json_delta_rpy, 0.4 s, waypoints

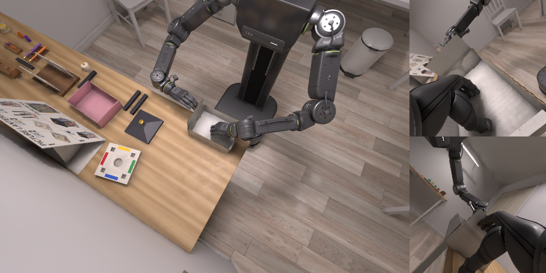R 465 -161 858, 13 71 -69, 5 69 72, 81, tips 13 -8 104, 18 86 105, 4 85 105, -10 85 102, -23 84 88. L 498 26 814, 0 0 -100, -2 100 0, 54, tips 12 -6 105, 17 -72 105, 3 -75 105, -10 -77 102, -23 -78 90. Base. Camera 869 167 1734, -32 -20 -93, -51 86 -2

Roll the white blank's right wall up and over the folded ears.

{"right": {"position": {"x": 18.9, "y": 34.3, "z": 6.6}, "rotation": {"roll": -6.3, "pitch": -6.6, "yaw": 7.9}, "grip": 0.82, "thumb": {"thumb_x": -0.1, "thumb_y": 7.4, "thumb_z": 0.6}, "index": {"index_x": 0.0, "index_y": -6.8, "index_z": 0.2}, "middle": {"middle_x": 0.0, "middle_y": -8.7, "middle_z": 0.0}, "ring": {"ring_x": 0.0, "ring_y": -6.0, "ring_z": 0.0}, "little": {"little_x": 0.0, "little_y": 6.7, "little_z": -3.5}}, "left": {"position": {"x": -0.3, "y": 1.0, "z": -6.9}, "rotation": {"roll": 0.2, "pitch": 0.2, "yaw": -0.1}, "grip": 0.75, "thumb": {"thumb_x": 0.1, "thumb_y": 3.0, "thumb_z": 0.0}, "index": {"index_x": 0.0, "index_y": -4.4, "index_z": 0.0}, "middle": {"middle_x": 0.0, "middle_y": -0.7, "middle_z": 0.2}, "ring": {"ring_x": 0.1, "ring_y": 0.1, "ring_z": 0.4}, "little": {"little_x": 0.1, "little_y": -0.1, "little_z": 0.0}}, "base": {"forward": 0.0, "left": 0.1, "turn_left": 0.0}}
